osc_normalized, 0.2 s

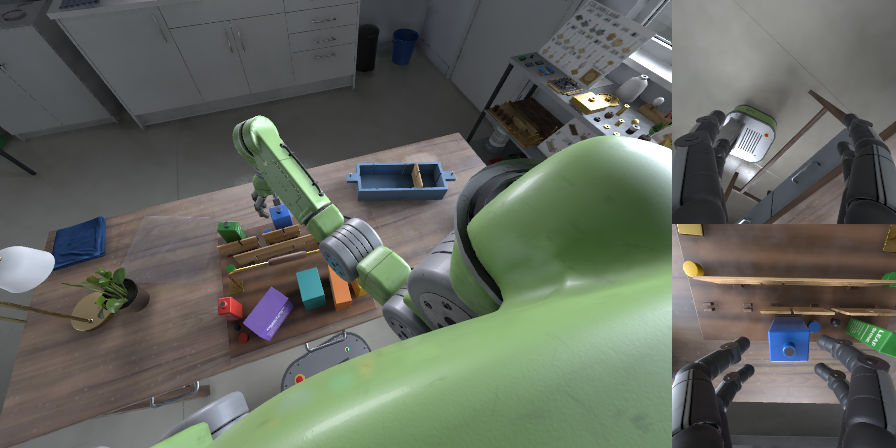R 545 -102 140, 0 -1 -100, 16 99 -1, 74, tips 19 -45 147, 18 45 147, -18 45 147, -18 -45 147. L 64 598 124, 0 0 -100, 89 45 0, 126, tips 18 74 147, 18 -74 147, -18 -74 147, -18 74 147. Base. Head -30 60. Camera 90 -31 773, 43 -25 -87, -50 -87 0

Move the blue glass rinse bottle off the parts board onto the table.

[0.007, 0.044, -0.036, -0.001, 0.002, 0.006, -0.19, 0.000, 0.000, 0.000, 0.000, 0.000, 0.000, 0.000, 0.000, 0.000, 0.000, 0.000, 0.000, 0.000, 0.000, 0.000, 0.000, 0.000, 0.000, -1.00, 0.000, 0.000, 0.000, 0.000, 0.000, 0.000, 0.000, 0.000, 0.000, 0.000, 0.000, 0.000, 0.000, 0.000, 0.000, 0.000, 0.000]
